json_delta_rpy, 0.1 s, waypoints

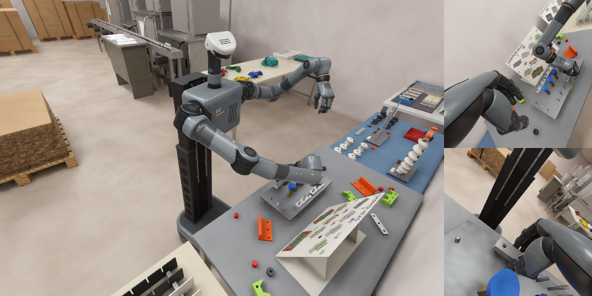R 450 79 99, -2 1 -100, -98 19 2, 18, tips 17 31 123, 25 65 124, 6 65 124, -14 43 56. L 451 379 409, 1 0 -100, -77 64 0, 32, tips 17 -22 123, 26 -71 124, 6 -71 125, -13 -40 66. Base. Camera 662 -725 898, -48 63 -61, 78 62 2

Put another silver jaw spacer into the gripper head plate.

{"right": {"position": {"x": -0.1, "y": 0.0, "z": -20.4}, "rotation": {"roll": 0.0, "pitch": 0.1, "yaw": 0.0}, "grip": 0.04, "thumb": {"thumb_x": 3.1, "thumb_y": 28.5, "thumb_z": -12.0}, "index": {"index_x": -1.0, "index_y": -15.7, "index_z": -5.1}, "middle": {"middle_x": 0.0, "middle_y": -14.3, "middle_z": -6.3}, "ring": {"ring_x": 0.2, "ring_y": -0.9, "ring_z": -0.1}}, "left": {"position": {"x": -0.3, "y": -0.3, "z": 0.0}, "rotation": {"roll": 0.0, "pitch": 0.2, "yaw": 0.6}, "grip": 0.35, "thumb": {"thumb_x": -0.1, "thumb_y": -0.1, "thumb_z": 0.0}, "index": {"index_x": -0.1, "index_y": -0.9, "index_z": -0.3}, "middle": {"middle_x": 0.0, "middle_y": -1.4, "middle_z": 0.5}, "ring": {"ring_x": 0.0, "ring_y": -0.1, "ring_z": 0.0}}}
